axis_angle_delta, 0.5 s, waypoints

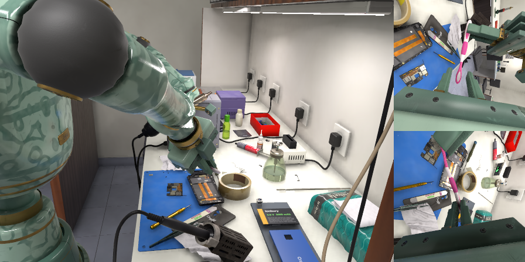R 491 -36 899, 40 45 -80, 52 61 60, 7. L 412 47 899, -7 -83 -56, -40 -49 78, 34. Base. Camera 443 -660 1234, 3 93 -37, 100 -2 2

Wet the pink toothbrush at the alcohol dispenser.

right position: 0.0 0.0 0.0; rotation: 0.42 0.47 -0.78 0.2; gripper: 0.0
left position: 0.0 0.0 0.0; rotation: -0.31 0.54 -0.78 0.6; gripper: 0.0
base: 0.0 0.0 0.0
